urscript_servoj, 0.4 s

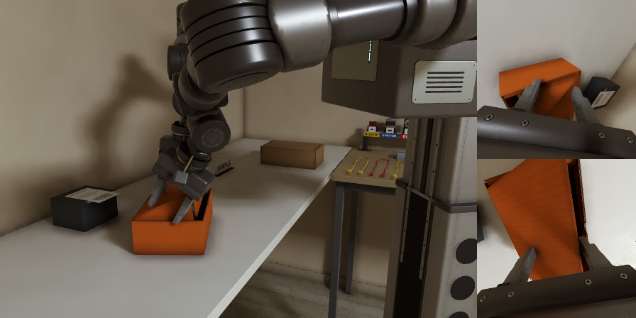R joints 94 7 -116 98 -65 -5 100, 496 -71 916, 9 -2 -100, -98 16 -9, 76. L joints 81 16 -105 105 -52 -36 52, 533 23 905, 42 -30 -86, 78 -36 51, 55. Torso joints 800. Base. Camera 493 782 1191, -14 -96 -23, -99 15 0
servoj([1.6455, 0.1142, -2.0236, 1.7169, -1.1394, -0.0790, 1.7513]) # right
rq_move(79) # right
servoj([1.4137, 0.2856, -1.8397, 1.8255, -0.9063, -0.6279, 0.9019]) # left
rq_move(129) # left
set_torso([0.800])
set_base([0.000, 0.000, 0.0000])

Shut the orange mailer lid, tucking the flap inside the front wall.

servoj([1.6283, 0.0863, -2.0494, 1.7933, -1.1518, -0.2344, 1.8525]) # right
rq_move(51) # right
servoj([1.4062, 0.2837, -1.8460, 1.8114, -0.8987, -0.6255, 0.8857]) # left
rq_move(125) # left
set_base([0.000, 0.000, -0.0003])
